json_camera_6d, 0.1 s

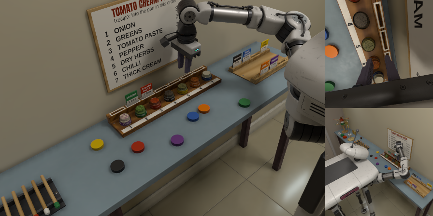R 82 -156 1046, 0 70 71, -61 -56 55, 27. Base. Camera 1379, -8 -77 -63
{"arm": {"position": [0.082, -0.156, 1.046], "rotation": [-0.789, 0.436, -0.433, -0.615, -0.561, 0.555], "gripper": 0.027}, "base": [0.000, 0.000, 0.000]}

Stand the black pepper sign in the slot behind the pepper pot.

{"arm": {"position": [0.128, -0.174, 1.066], "rotation": [-0.788, 0.438, -0.432, -0.614, -0.524, 0.590], "gripper": 0.027}, "base": [0.000, 0.000, 0.000]}
